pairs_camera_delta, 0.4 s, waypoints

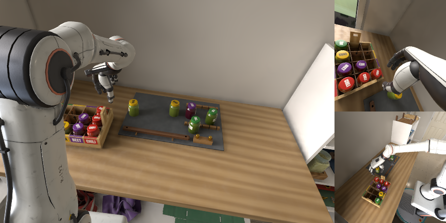R -281 -78 888, -8 74 67, -62 -56 54, 60, tips 21 25 177, 34 107 178, 8 107 178, -14 57 94, -30 55 84. Base. Camera 743, 7 -74 -67

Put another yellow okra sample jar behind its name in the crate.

position x=+73 y=-9 z=+53 rotation rx=+1.1 ry=-1.0 rz=-2.3 thumb thumb_x=+0 thumb_y=+0 thumb_z=+0 index index_x=+1 index_y=-1 index_z=+0 ring ring_x=+0 ring_y=+0 ring_z=+0 little little_x=+0 little_y=+0 little_z=+0 | base forward=+1 left=+1 turn_left=+0.0
